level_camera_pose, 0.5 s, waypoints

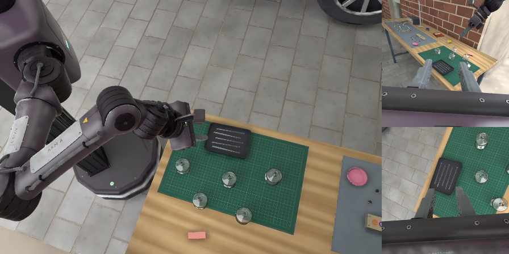R -35 718 320, 49 84 24, 16 19 -97, 35. L -163 626 751, 49 18 -85, -87 -1 -50, 45. Camera 971, -8 91 42, 100 9 0
R491679330549584524516519403035 L459657438549518415413499450045

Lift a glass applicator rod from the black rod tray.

R507722338532595493474501403035 L469667389538530413408500460032
